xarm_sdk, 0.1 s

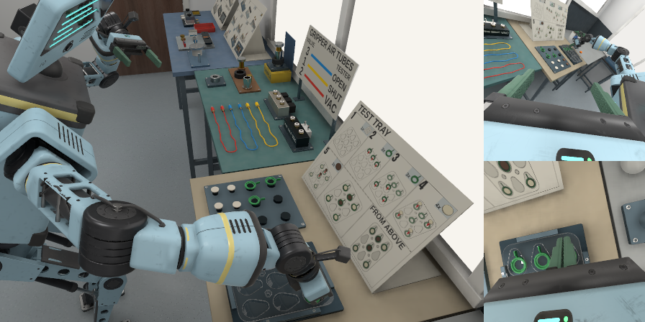R 583 -663 26, 48 -10 -87, -21 -98 0, 1. L 396 112 297, 30 -89 -35, -84 -42 35, 110. Base. Camera 238 -961 735, 33 70 -63, 91 -42 0
right.set_servo_cartesian([583.2, -663.4, 25.6, 179.9, -29.4, -12.1])
right.set_gripper_position(11)
left.set_servo_cartesian([395.8, 112.3, 297.3, 135.1, -60.7, -22.7])
left.set_gripper_position(850)
base.move(0.0, 0.0, 0.0)

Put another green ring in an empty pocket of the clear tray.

right.set_servo_cartesian([583.2, -663.0, 26.1, 179.9, -29.4, -12.1])
right.set_gripper_position(101)
left.set_servo_cartesian([395.8, 112.3, 297.4, 135.1, -60.7, -22.7])
